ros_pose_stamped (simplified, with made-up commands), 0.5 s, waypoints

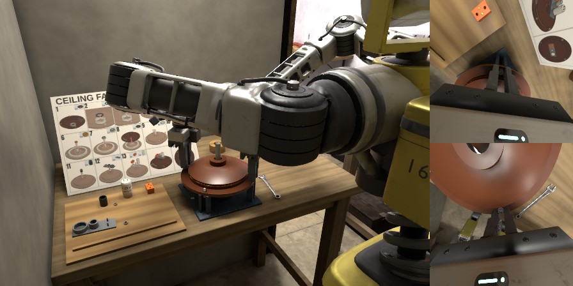R 364 49 90, 0 0 -100, 66 -75 0, 13. L 521 181 89, 0 0 -100, 66 -75 0, 13. Base. Camera -253 493 542, 80 -42 -42, -47 -88 -1
right_pose: {position: {x: 0.3639, y: 0.0487, z: 0.0896}, orientation: {x: 0.936, y: 0.353, z: 0.001, w: 0.000}}
right_gripper: {position: 0.0133}
left_pose: {position: {x: 0.5206, y: 0.1808, z: 0.0891}, orientation: {x: 0.936, y: 0.351, z: -0.002, w: 0.000}}
left_gripper: {position: 0.0133}
base: {forward: 0.0000, left: 0.0000, turn_left: 0.000}

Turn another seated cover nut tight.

right_pose: {position: {x: 0.3652, y: 0.0488, z: 0.0897}, orientation: {x: 0.915, y: 0.402, z: 0.001, w: 0.000}}
right_gripper: {position: 0.0073}
left_pose: {position: {x: 0.5209, y: 0.1815, z: 0.0884}, orientation: {x: 0.915, y: 0.402, z: -0.002, w: 0.001}}
left_gripper: {position: 0.0073}
base: {forward: 0.0004, left: 0.0001, turn_left: 0.000}
